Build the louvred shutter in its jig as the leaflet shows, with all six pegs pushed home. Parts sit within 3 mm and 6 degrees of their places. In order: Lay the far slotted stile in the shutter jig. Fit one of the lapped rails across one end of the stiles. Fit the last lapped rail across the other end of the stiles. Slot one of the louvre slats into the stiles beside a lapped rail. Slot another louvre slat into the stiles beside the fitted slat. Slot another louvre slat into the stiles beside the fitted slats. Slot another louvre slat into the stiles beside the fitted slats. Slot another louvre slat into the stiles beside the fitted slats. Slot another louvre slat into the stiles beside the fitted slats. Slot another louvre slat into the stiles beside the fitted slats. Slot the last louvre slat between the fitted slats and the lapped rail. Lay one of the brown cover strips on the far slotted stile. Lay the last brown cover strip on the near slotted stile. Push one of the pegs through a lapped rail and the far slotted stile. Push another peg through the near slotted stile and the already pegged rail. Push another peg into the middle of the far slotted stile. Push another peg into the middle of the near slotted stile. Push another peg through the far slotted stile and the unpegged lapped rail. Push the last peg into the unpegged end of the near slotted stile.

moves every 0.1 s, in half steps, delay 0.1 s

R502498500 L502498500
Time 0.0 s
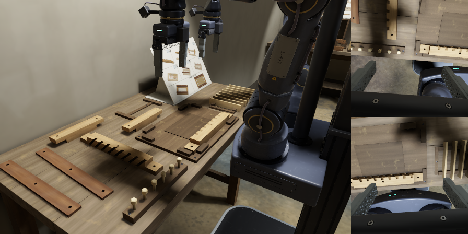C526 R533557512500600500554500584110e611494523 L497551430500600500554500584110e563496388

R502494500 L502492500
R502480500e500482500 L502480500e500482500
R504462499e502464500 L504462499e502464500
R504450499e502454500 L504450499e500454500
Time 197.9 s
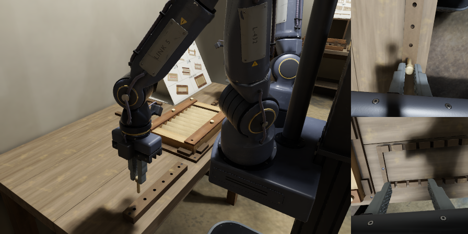C526 R567595549500600500554500584059e598480503 L481602378500600499584500446013e529481367

L556492601
L555498603502500500500
L557500603
L559500605
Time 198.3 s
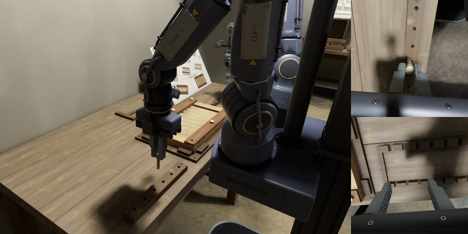C526 R567595549500600500554500584059e598480503 L493600399499600499584500446013e530481367

L557500605
L557502605
L557504605e395526533
L556506601e393530555
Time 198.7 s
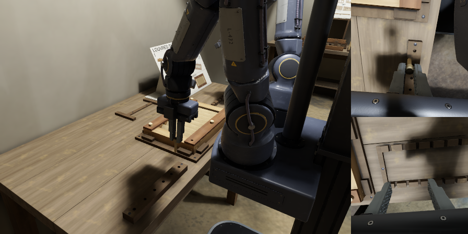C526 R567595549500600500554500584059e598480503 L505600419499600499584500446013e515484370

L554508599
L543510580
L530514552
L518512527
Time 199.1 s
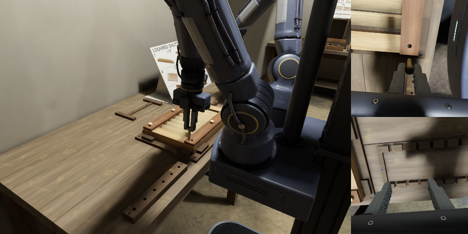C526 R567595549500600500554500584059e598480503 L515602438500600499584500446013e499489385

hold
hold
L500500498
hold
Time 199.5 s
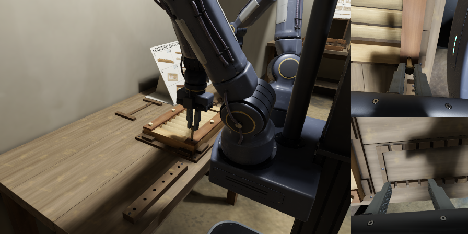C526 R567595549500600500554500584059e598480503 L516603440500600500584500446013e498490387

L500502498
L500504500
L502506500502500498500
L502508498
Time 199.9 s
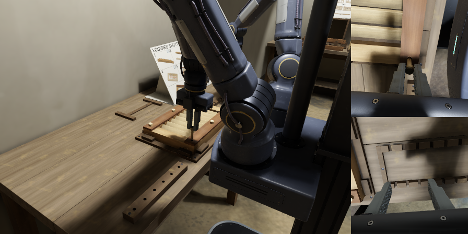C526 R567595549500600500554500584059e598480503 L516604440500600500584500446013e497490388

L501508496
L500510498
L500510498
L502510498
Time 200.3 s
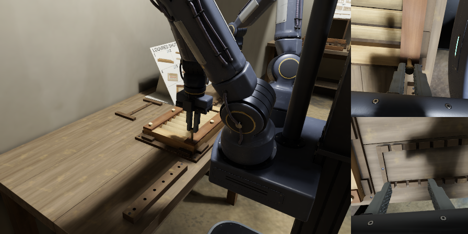C526 R567595549500600500554500584059e598480503 L516606440501600501584500446013e496491389

L502510498
L500512498
L500512498
L500510498
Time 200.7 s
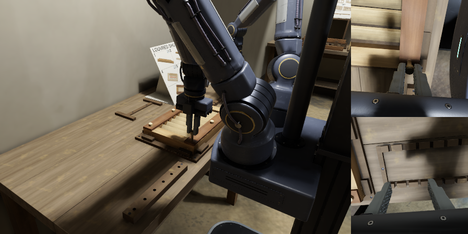C526 R567595549500600500554500584059e598480503 L516608440501600501584500446013e494492391

L502510498
L502512498
L502512498
L500510500
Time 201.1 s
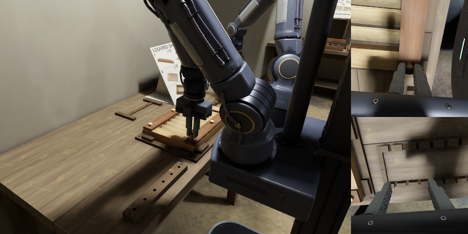C526 R567595549500600500554500584059e598480503 L516611440501600501584500446013e493493394

L500510498
L500512498
L502512498
L502510498
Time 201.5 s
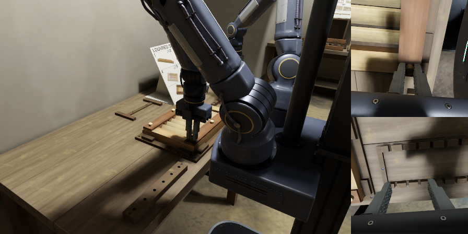C526 R567595549500600500554500584059e598480503 L516613440501600501584500446013e492494396

L500508498
L500500498
hold
hold
hold
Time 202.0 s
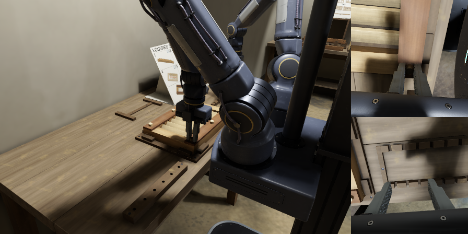C526 R567595549500600500554500584059e598480503 L516614440501600501584500446013e491495396

hold
hold
L500500498500500500510
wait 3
L502498500
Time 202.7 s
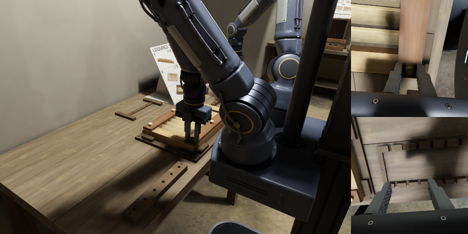C526 R567595549500600500554500584059e598480503 L516614440501600501584500446023e491495396

L502492500
L500488500
L500482498
L500474498
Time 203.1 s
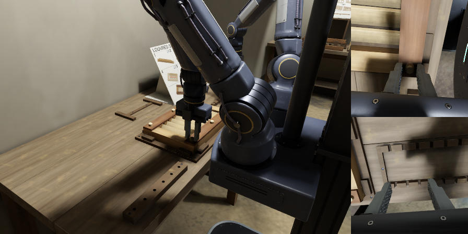C526 R567595549500600500554500584059e598480503 L516612440501600501584500446023e493494395

L497460495
L490448490500500500537
L470440477
L451442465
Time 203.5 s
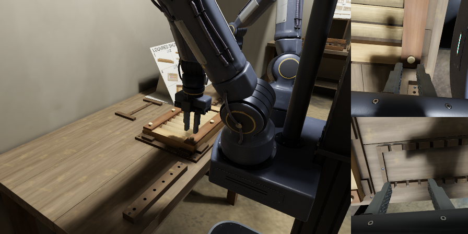C526 R567595549500600500554500584059e598480503 L513602438500600501584500446033e500489383

L432456456
L427474451498500502500
L429486453
L438490459
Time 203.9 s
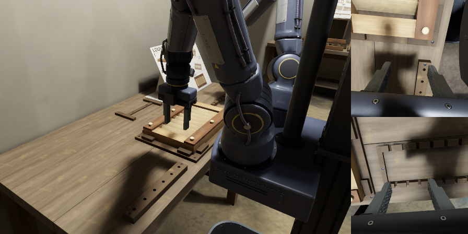C526 R567595549500600500554500584059e598480503 L498596429500600500584500446060e510486371

L456494470
L475496479
L488498490
hold
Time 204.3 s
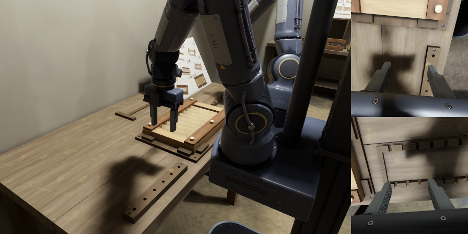C526 R567595549500600500554500584059e598480503 L491595425500600500584500446060e512485369

hold
hold
hold
hold
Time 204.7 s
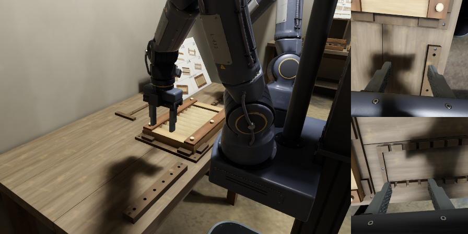C526 R567595549500600500554500584059e598480503 L491595425500600500584500446060e512485369

hold
hold
hold
hold
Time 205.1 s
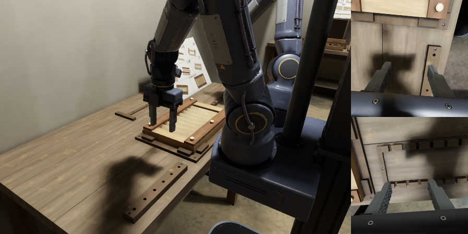C526 R567595549500600500554500584059e598480503 L491595425500600500584500446060e512485369

done
